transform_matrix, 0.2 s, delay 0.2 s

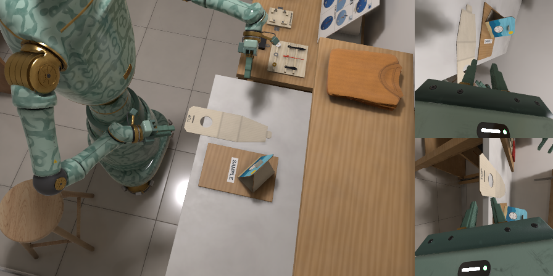R 331 -95 820, 72 55 -42, 34 25 91, 30. L 554 155 964, 18 -81 -56, -1 -57 82, 30. Base. Camera 626 -577 2029, -11 38 -92, 95 32 2
right matrix: -0.600 0.339 0.724 0.331 0.800 0.246 0.548 -0.095 0.007 0.908 -0.419 0.820; gripper: 0.030
left matrix: 0.984 -0.007 0.176 0.554 0.141 -0.571 -0.809 0.155 0.106 0.821 -0.561 0.964; gripper: 0.030
base: 0.000 0.000 0.000

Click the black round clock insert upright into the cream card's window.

right matrix: -0.601 0.305 0.739 0.334 0.799 0.219 0.559 -0.093 0.008 0.927 -0.375 0.815; gripper: 0.023
left matrix: 0.985 -0.007 0.175 0.553 0.140 -0.570 -0.809 0.155 0.106 0.821 -0.561 0.963
